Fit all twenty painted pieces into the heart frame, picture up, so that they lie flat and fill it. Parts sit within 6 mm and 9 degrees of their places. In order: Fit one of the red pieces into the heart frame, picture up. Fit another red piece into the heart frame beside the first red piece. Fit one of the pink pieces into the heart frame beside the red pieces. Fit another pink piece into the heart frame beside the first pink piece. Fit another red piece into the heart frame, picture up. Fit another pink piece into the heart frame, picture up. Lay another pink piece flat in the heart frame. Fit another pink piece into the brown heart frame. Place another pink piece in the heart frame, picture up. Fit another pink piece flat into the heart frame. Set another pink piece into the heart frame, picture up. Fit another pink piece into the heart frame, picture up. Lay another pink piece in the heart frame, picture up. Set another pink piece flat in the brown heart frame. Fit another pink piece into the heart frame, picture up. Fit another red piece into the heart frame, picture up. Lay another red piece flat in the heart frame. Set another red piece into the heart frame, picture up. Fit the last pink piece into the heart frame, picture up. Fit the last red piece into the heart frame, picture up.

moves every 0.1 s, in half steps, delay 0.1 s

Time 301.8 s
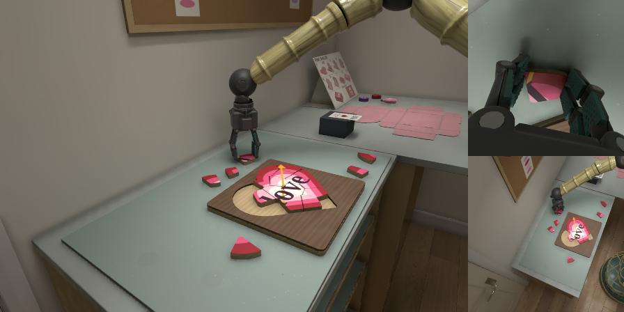C523 R508592470500600500598500518058e613475460

R504454479500486498500
R506444460502472498500
R508456439500452498500
R511476422500436498500
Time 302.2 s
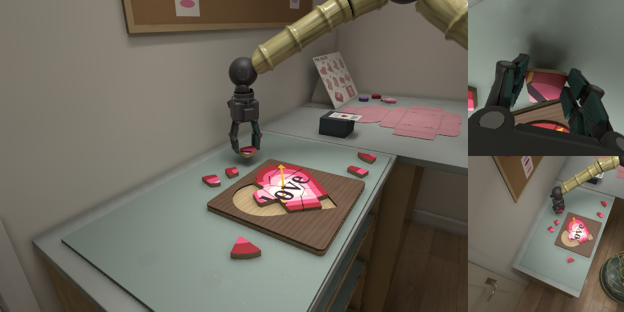C523 R509582464501600500594499533058e616471459

R513492420498426498500e509496502
R512498418497420496500
R513498414497416496500
R514500416497416496500
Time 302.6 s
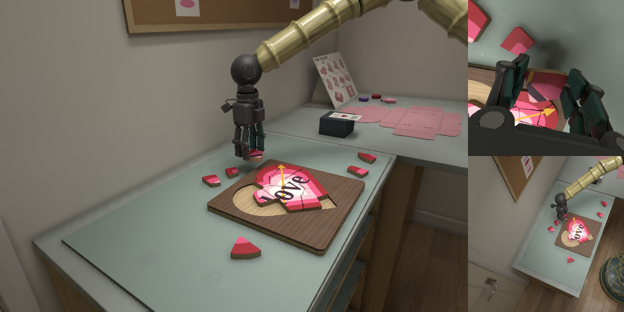C523 R512580446503600500561498580058e618469459

R514500416495414497500
R512500416495416497500
R512500416495416497500
R514500416493416497500
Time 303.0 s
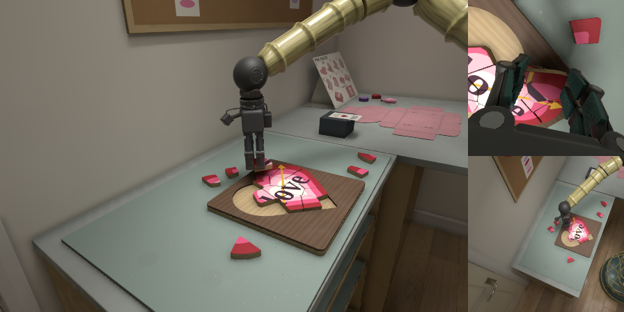C523 R515580428505600501499500600058e617472461

R514500418493416497500
R514500418493416497500
R512500416493414497500
R512500416493416497500e472516493
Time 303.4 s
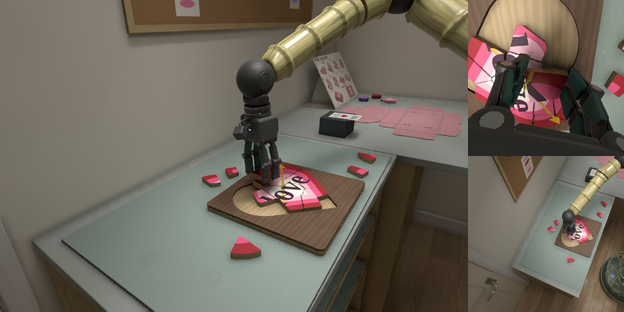C523 R517580412506600500446503584058e614476462

R512500418493422497500
R513500422493428497500
R511504433493436497500
R507506445494450499500
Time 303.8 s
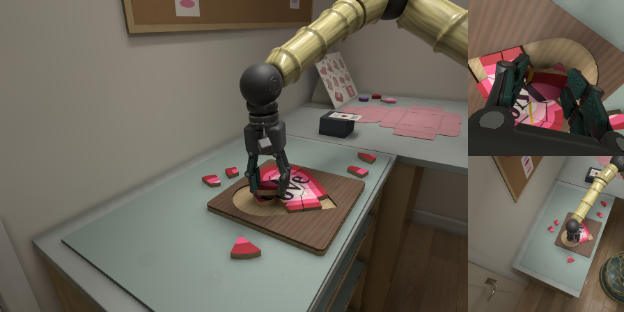C523 R520580392509600500406508532058e607480460

R506508460496462499500
R505508473498474498500
R503508485498484498500
R501508494498492500500
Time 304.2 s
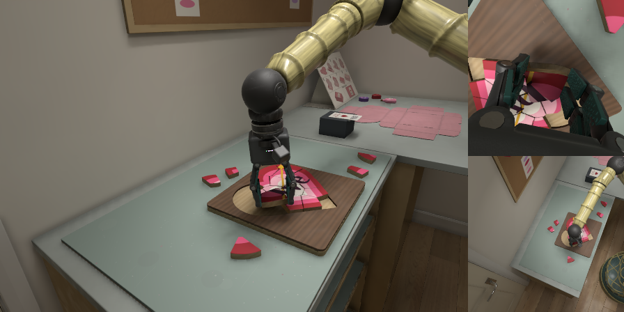C523 R522582384510600500401510506058e603483459

hold
hold
hold
R500502500
R500506502
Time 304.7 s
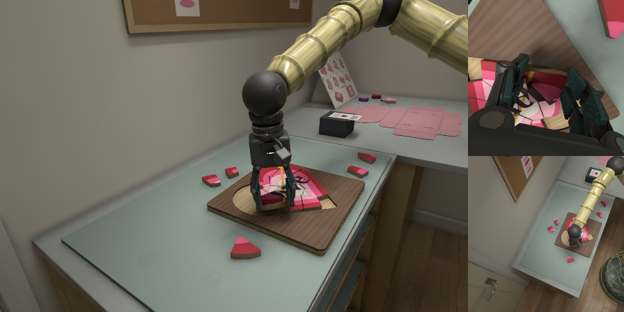C523 R522583384509600499401509504058e602484459

R500508502
R500506500
R500508498
R500510500
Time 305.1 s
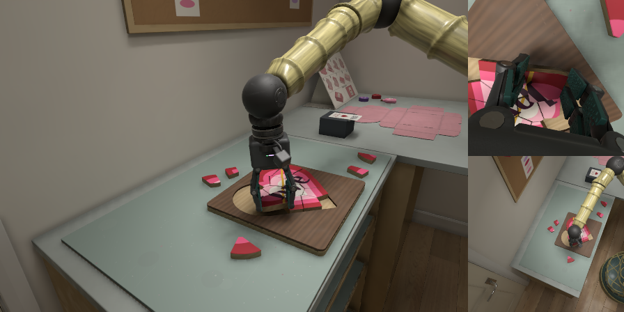C523 R522584384510600499401510504058e602485459

R498510502
R500508502
R502508502
R502508500
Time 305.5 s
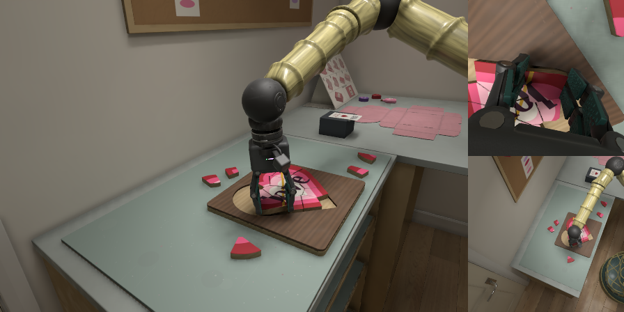C523 R522586384510600499401510504058e601486460

R500506500
R500506500
hold
hold
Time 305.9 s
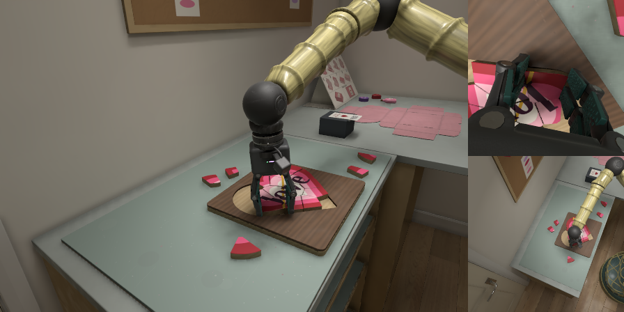C523 R522588385509600499401509504058e601486460

hold
R500500498502500500510
R500500500502500500508
hold
hold
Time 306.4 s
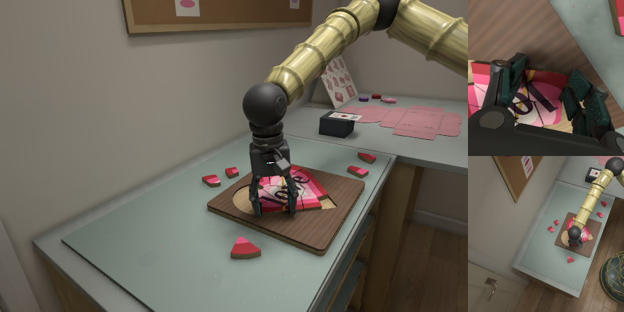C523 R522588385510600500401510504068e600486459

R500494498
R500484498
R512478510500506502500
R535478530500518502500
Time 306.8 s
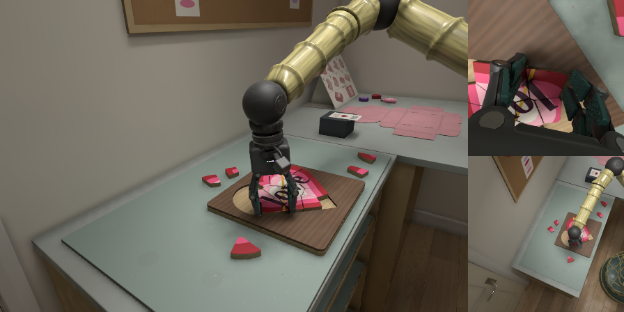C523 R522587384510600500401510504066e601486459

R557482550502536502500
R577492568504552501500
R587496576506562501486
R589498580506572501500
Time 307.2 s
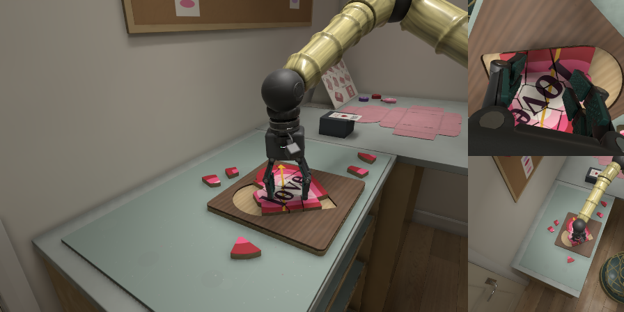C523 R533583395508600500405508529066e616481466

R587498578504576501500
R589500578504578501500
R589500580506578501500
R589500578506578501500
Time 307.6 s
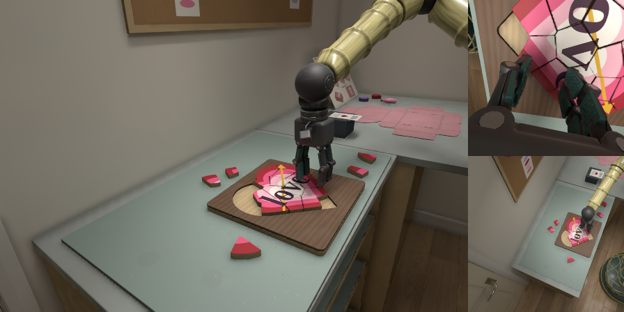C523 R553583413506600499436504577052e642477475

R589498578504578499500
R589498580504578499500
R588500582504578501500
R587500580504578501500
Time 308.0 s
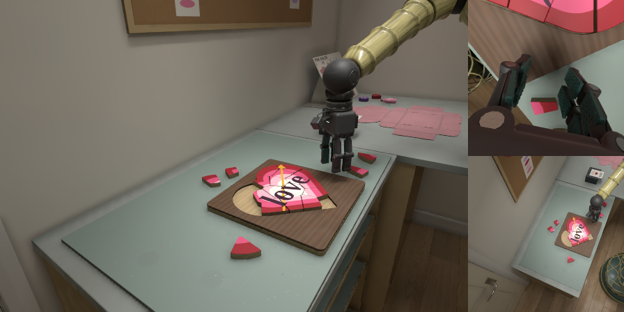C523 R573583430504600499490502599052e670478480

R587500578504578499500
R582500575504578499500
R573500567504574499500
R565500558504570499500
